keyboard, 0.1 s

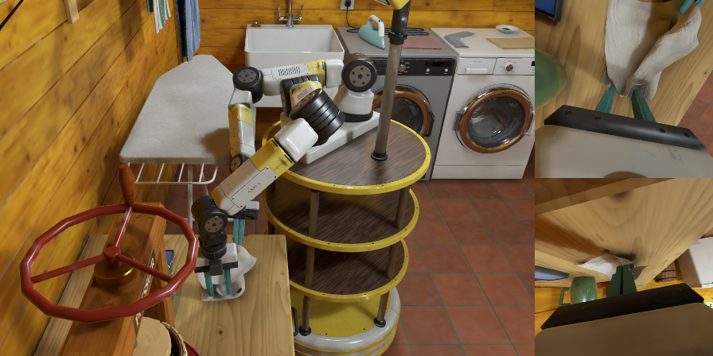R -78 944 1124, -6 59 -81, 100 8 -2, 2. L -116 947 954, 5 100 7, 99 -6 14, 35. Camera 986, 1 53 85, 100 -1 0

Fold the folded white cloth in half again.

R> x2 L> a2 r1 w1 j1
